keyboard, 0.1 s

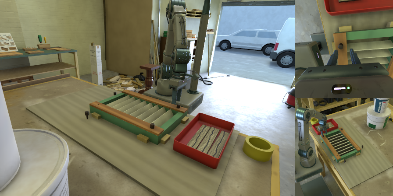R 165 353 802, 0 100 0, -58 0 -82, 38. Base. Camera 463, 2 40 92, 100 -4 0

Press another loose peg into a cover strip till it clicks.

> a22 r1 s3
